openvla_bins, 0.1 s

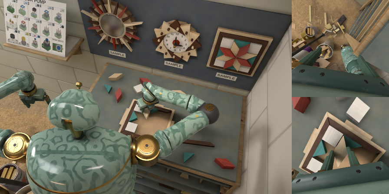R 3 67 1263, -10 46 88, 89 -35 28, 38. L -570 47 1201, -1 61 79, 100 2 -1, 110. Base. Camera 1136, 1 -61 -79

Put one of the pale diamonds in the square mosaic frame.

128 129 129 128 128 128 1 128 128 128 128 128 128 255 128 128 128
